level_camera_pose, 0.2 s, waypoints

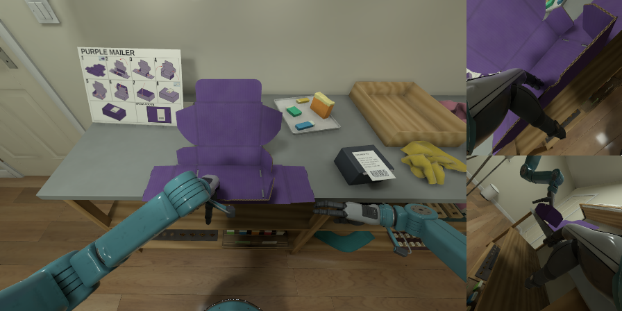R 314 603 266, -51 81 30, -81 -56 14, 88, tips 15 -4 125, 21 99 126, 4 100 125. L -63 525 273, -1 100 -8, -11 -8 -99, 96, tips 15 12 123, 21 -106 124, 4 -106 125. Base. Head 0 49. Camera 1346, 0 75 66, 100 0 0
R579651316449581530419444514088t500500500i500500500m500500500 L484631318499600492489492401096t500500500i500500500m500500500 B500500500 E500500

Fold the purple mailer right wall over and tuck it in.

R574654319448580530419442513088t500504500i500501499m500497500 L484633317499599489489489401088m500512502
